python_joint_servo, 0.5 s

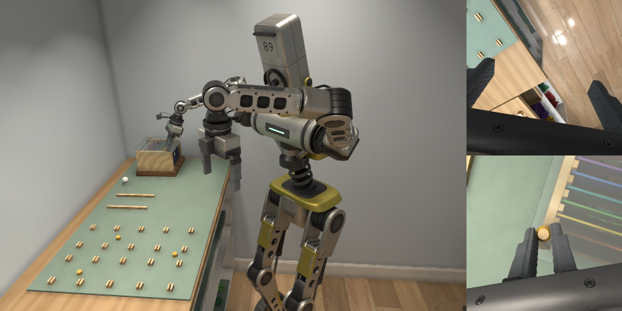R joints 76 125 -95 95 -74 49 -20, 212 -660 164, 41 -11 -90, -26 -97 0, 16. L joints 135 26 -122 67 -51 98 -147, 500 197 431, 0 0 -100, 0 100 0, 110. Torso joints 446. Base. Camera 969 873 860, -55 -73 -41, -78 62 -4
right.servo_j([1.325, 2.180, -1.656, 1.663, -1.299, 0.853, -0.353])
right.gripper.move(0.016)
left.servo_j([2.352, 0.453, -2.127, 1.171, -0.884, 1.713, -2.571])
left.gripper.move(0.110)
torso.move(0.446)
base.move(0.000, 0.000, 0.000)

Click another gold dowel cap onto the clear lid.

right.servo_j([1.322, 2.182, -1.645, 1.664, -1.297, 0.862, -0.352])
right.gripper.move(0.034)
left.servo_j([2.352, 0.454, -2.127, 1.173, -0.884, 1.712, -2.571])
